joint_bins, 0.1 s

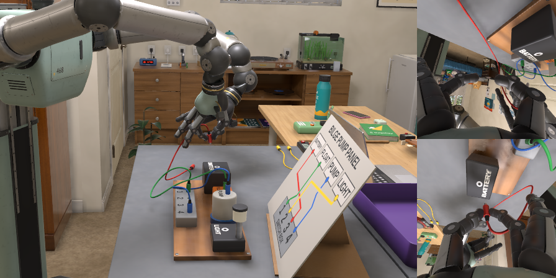R joints 111 15 -115 79 -60 37 -56, 586 -13 173, -12 30 -95, -81 -58 -8, 6, tips 0 -13 144, 23 77 145, 0 11 146, -23 89 140. L joints 100 27 -116 75 -58 60 -67, 528 70 143, -47 -56 -68, 81 -59 -7, 26, tips 0 23 128, 23 -102 129, 0 -21 130, -23 -102 129. Torso joints 696. Base. Camera 953 -1317 551, -26 92 -28, 96 28 3

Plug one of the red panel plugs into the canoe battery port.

124 120 123 113 127 136 124 0 128 128 128 128 128 128 128 128 128 128 128 128 129 134 131 140 126 111 139 53 128 128 128 128 128 128 128 128 128 128 128 128 128 128 128 128
